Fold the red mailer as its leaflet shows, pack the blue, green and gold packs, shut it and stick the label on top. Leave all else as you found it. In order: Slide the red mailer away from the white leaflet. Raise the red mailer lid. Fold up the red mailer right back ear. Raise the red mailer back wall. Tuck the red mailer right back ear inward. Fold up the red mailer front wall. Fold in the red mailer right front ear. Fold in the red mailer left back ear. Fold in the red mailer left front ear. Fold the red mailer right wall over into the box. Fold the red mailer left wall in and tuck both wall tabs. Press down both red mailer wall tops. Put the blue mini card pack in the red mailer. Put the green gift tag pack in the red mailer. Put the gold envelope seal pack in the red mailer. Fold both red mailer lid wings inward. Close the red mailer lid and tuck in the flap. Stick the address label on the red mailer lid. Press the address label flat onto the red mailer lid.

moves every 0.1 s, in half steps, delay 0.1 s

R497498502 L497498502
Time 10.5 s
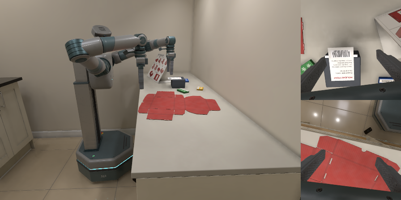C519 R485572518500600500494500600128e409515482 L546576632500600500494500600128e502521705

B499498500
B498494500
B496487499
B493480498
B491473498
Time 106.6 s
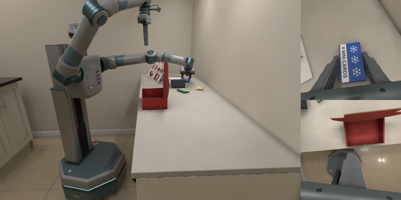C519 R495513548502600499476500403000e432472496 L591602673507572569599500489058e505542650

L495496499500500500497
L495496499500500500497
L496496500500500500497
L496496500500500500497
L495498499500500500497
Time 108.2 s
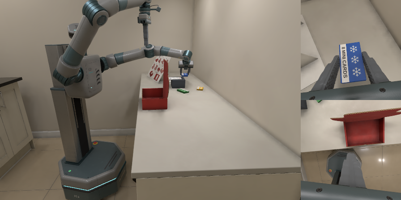C519 R495513548502600499476500403000e431472496 L585585667511572569599500484057e502529656

L418442424500530500500
L411450416498532501500e465434542
L407460409501534502500
L404466409499532503500
L405474406499532503500
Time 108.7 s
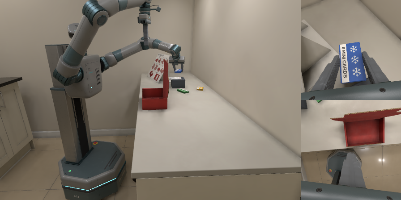C519 R495513548502600499476500403000e432472496 L568574650527571565592500461057e493512669

L406478403498532501500
L404482401499532503500
L406482400498532501500e489466478
L405484399499530503500e490466469
L406484396501532502500e488458458
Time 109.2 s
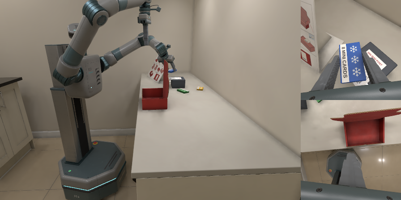C519 R496513548502600499476500403000e432472496 L548569630542572556580500440057e489504670

L408488395501532502500e482446443
L408490395498532501500e481446439
L408492395498532501500e485456437
L409492394499532503500e491468435
L412494390499532503500e494474429
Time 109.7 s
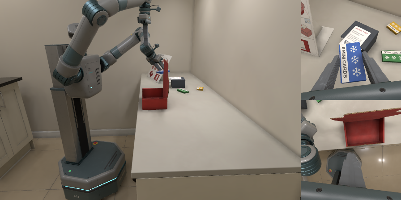C519 R495513547502600499476500403000e432472497 L528567608554571544563500423057e485493660

L413496389499534503500e494478424
L414498386498534501500e493480420
L420498385500536500500e491484416
L427500381500536500500e491488412
L435502375500538500500e493494413
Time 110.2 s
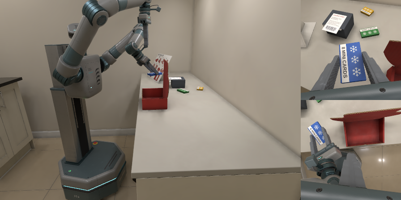C519 R495513547502600499476500403000e432472497 L511566583564571529542500409057e483488643

L450506369498542501500e497504415
L468512363498544501500e503514421
L488524362498546501500e510528428
L504538369500542500500e517540431
L519560385500532500500e524554432
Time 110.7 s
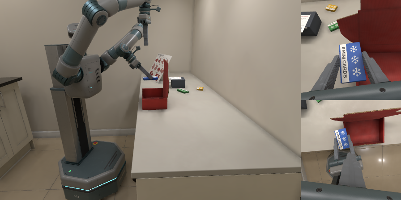C519 R495513547502600499476500403000e432472496 L503569554569572508512500401057e482488624

L523570411e524560436
L518554449e519546458
Le510524482
L502504496497502499500
hold
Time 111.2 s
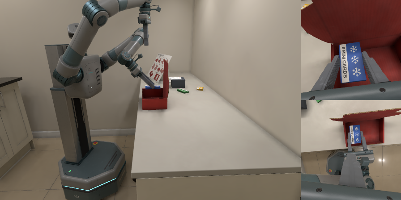C519 R496514547502600499476500403000e432472497 L506580540569572501501501400057e485497612

L499498503
L502512499
L511548491500498500500
L519582486
L523596488
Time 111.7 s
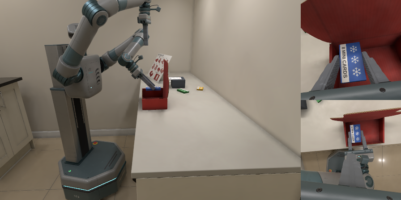C519 R495513547502600499476500403000e432472497 L507584539569572501501500400057e486499612

L520588495e521558473
L512570500
L504548502
L498526501
hold
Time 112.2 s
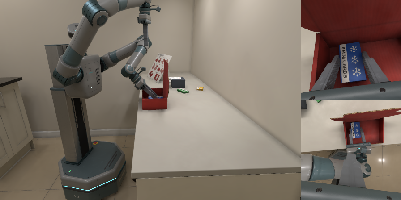C519 R495513547502600499476500403000e432472497 L511601538570572501501500400057e490510606

hold
R460494492 L498500501500500500511
R422492480 L498496501
R391486471e428476432 L498484501
R382486469e423478432 L496464500
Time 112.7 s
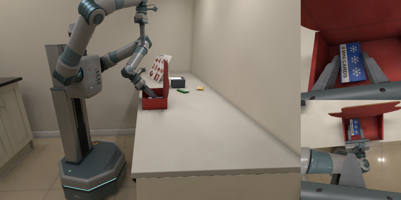C519 R488513545502600499476500403000e428471493 L511601538570572501501500400057e490511606

R382486472e422482438 L486430499
R383490473e425488438 L474402504500498500505
R386502474 L471388513
R394512476 L473392533499496503504
R429514483 L486420569498492508500
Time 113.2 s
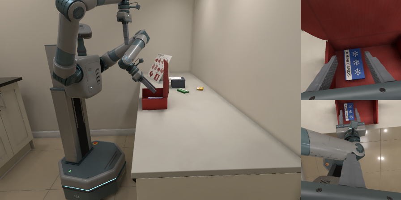C519 R463512538503600499476500403000e410467478 L507584538570572501502500400074e487502609

R464508494 L498450604497486511505e506466606
R492502502 L505472631497484514500e511478625
L510480639495482515505e509486633
L510482639496482516500e507496639
L515482636496480516506e504504641
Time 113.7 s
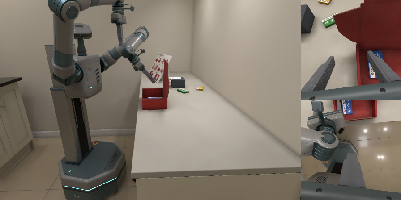C519 R457513537502600499476500403000e405467473 L507575562563578506512498401084e487494632

L532484628497480518500e502514637
L551486619497478518506e500524627
L579490595495478519500e503534601
L601492569495478519505e508538570
L617496538494478518500
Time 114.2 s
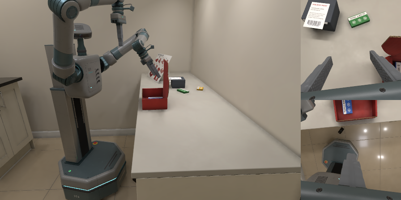C519 R456513537502600499476500403000e405467473 L516572585551585511525497403096e487497660

L624500515496478516505
L626504495496480516500
L625510482498480515506
L624516473497480514500
L621526468496482512500
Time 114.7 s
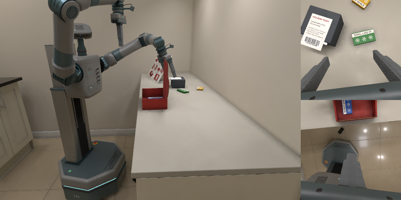C519 R457513537502600499476500403000e405467473 L545573589534593515542499409112e492505660

L612546469496486509500
L595564472497490507500
L561554481
L529528489499496498503
hold
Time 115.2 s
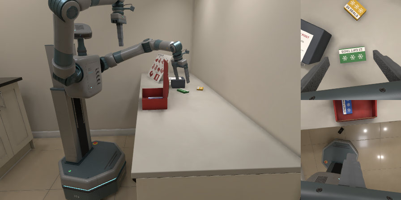C519 R457513537502600499476500403000e405467473 L566583584526595516550501414112e499517644

L496498498
hold
hold
hold
hold
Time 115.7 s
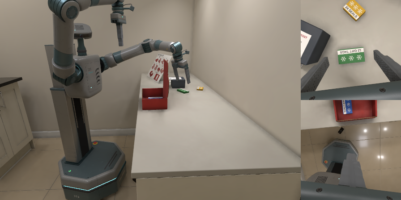C519 R457513537502600499476500403000e405467473 L566584583527595516551500414115e500518643

hold
hold
hold
R497498502 L499496503
R498498504
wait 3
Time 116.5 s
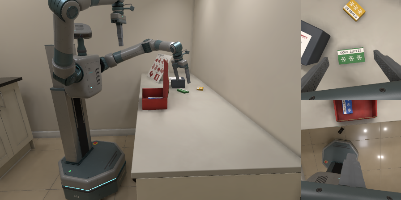C519 R457513537502600499476500403000e405467473 L566583583527595516551500414115e500518643

hold
L502536503500504500500e506516499
L507572507500506500497
L510592508
L508580505500504500497
L501560502
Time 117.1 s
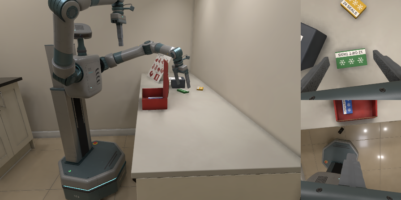C519 R457513537502600499476500403000e405467473 L568595584527595516549501413109e501522644

L498544501500500500497
L497528502
L498512501497500499497
hold
L498498501500500500497
